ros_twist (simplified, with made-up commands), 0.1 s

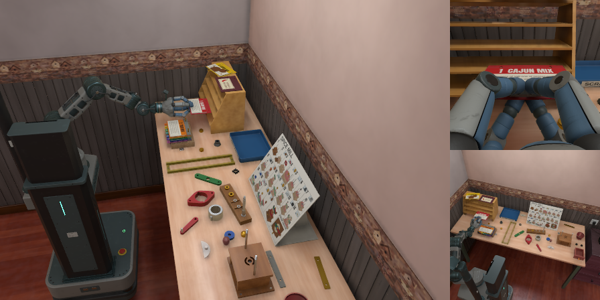R 350 -620 122, 3 -100 -4, -71 1 -70, 6, tips 0 -12 157, 12 0 156, 0 13 156, -13 0 156. Base. Camera -1438 -520 1184, 78 -13 -61, -16 -99 1

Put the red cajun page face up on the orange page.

twist: {linear: {x: -0.082, y: 0.136, z: 0.027}, angular: {x: 0.00, y: -0.01, z: 0.03}}
gripper: {position: 0.000}
thumb: {thumb_x: 0.000, thumb_y: 0.000, thumb_z: 0.000}
index: {index_x: 0.000, index_y: 0.000, index_z: 0.000}
middle: {middle_x: 0.000, middle_y: 0.000, middle_z: 0.000}
ring: {ring_x: 0.000, ring_y: 0.000, ring_z: 0.000}
cmd_vel: {linear: {x: 0.000, y: 0.000}, angular: {z: 0.00}}
